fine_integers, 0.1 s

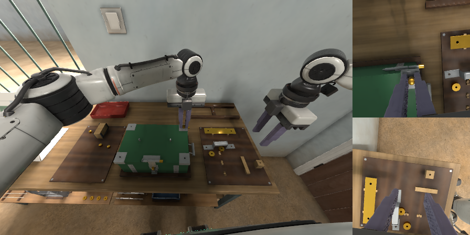R 375 -350 952, 0 0 -100, -99 13 0, 52. L 480 -75 929, 0 0 -100, -7 -100 0, 13. Base. Head -6 46. Camera 150 -8 1317, 69 -7 -72, -10 -99 0
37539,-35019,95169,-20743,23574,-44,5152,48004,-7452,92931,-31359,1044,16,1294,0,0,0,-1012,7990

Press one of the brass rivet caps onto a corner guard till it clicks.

37540,-35021,95211,-20741,23573,-51,5152,48009,-7458,92929,-31366,1042,5,2797,-26,2,2,-1010,7989
